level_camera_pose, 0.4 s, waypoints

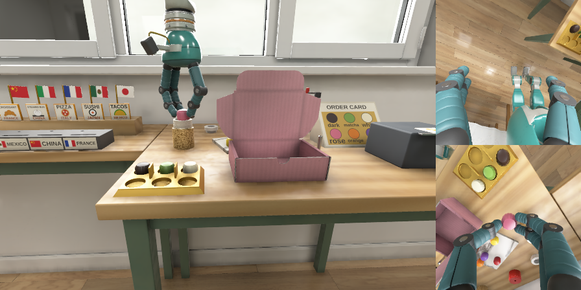R -72 59 437, 0 100 -1, -80 0 60, 20, tips 0 -19 145, 12 19 147, -12 18 146. L -327 -74 135, 0 100 0, 92 0 39, 126, tips 0 75 145, 12 -74 147, -12 -74 147. Base. Head -23 18. Camera 169, 0 30 95, 100 0 0
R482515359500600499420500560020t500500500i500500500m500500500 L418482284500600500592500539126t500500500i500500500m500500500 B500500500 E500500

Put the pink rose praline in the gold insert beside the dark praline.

R469523329500600499412501547006t500503499i500495499m500498499 L418481284
